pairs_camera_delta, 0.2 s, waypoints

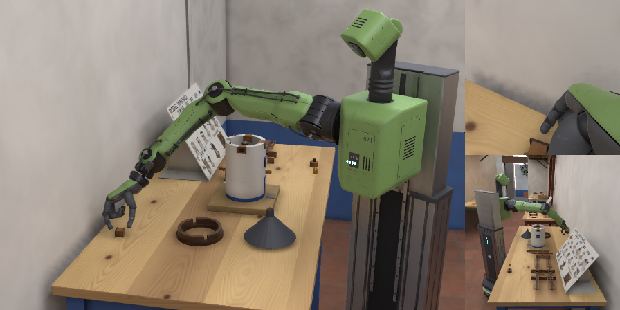R -335 206 1834, 7 97 -23, -100 7 -3, 25, tips 15 19 124, 15 75 125, 7 43 74, -10 40 66. Base. Camera 1643, 0 -94 -34

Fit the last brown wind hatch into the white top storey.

position x=+1 y=+10 z=+0 rotation rx=+2.0 ry=+2.1 rz=+3.0 thumb thumb_x=+0 thumb_y=+1 thumb_z=+0 middle middle_x=+0 middle_y=+0 middle_z=+0 ring ring_x=+0 ring_y=+0 ring_z=+0 | base forward=+0 left=+0 turn_left=+0.0
